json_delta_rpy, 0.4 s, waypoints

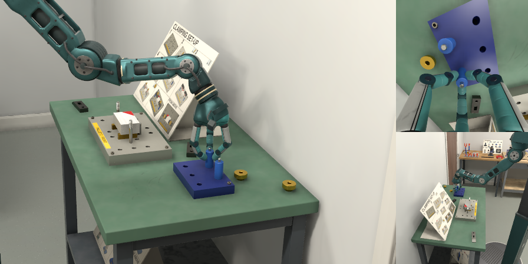R 634 83 61, 1 0 -100, -97 23 -1, 15, tips 0 -17 151, 14 8 151, -13 8 151. Base. Camera 1054 -1467 787, -26 89 -38, 95 30 3

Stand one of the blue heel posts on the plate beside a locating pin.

{"arm": {"position": {"x": -4.5, "y": 2.5, "z": 56.5}, "rotation": {"roll": 0.8, "pitch": -6.9, "yaw": 0.2}, "grip": 0.00, "thumb": {"thumb_x": 0.0, "thumb_y": 18.7, "thumb_z": -10.2}, "index": {"index_x": -24.2, "index_y": -13.5, "index_z": -16.6}, "middle": {"middle_x": 22.6, "middle_y": -13.0, "middle_z": -15.9}}, "base": {"forward": 0.2, "left": 0.0, "turn_left": 0.0}}
